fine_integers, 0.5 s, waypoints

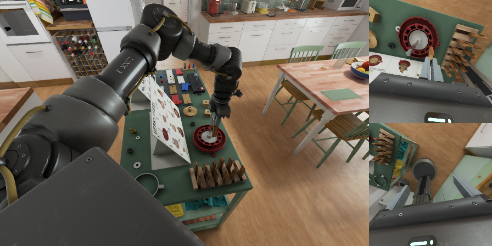R 321 -215 494, 0 0 -100, 0 -100 0, 110. L 596 246 216, 0 -1 -100, -66 -75 1, 5. Base. Head 38 46. Camera 113 50 736, 54 43 -72, 62 -78 0
32097,-21543,49440,-31398,31,-19,11000,59611,24619,21587,29321,-11099,-37,504,0,0,0,6699,8105

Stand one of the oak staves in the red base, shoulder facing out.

32134,-21597,49412,-31398,30,-7,11000,59591,24496,16201,29339,-11078,6,3,7,0,-3,6694,8106
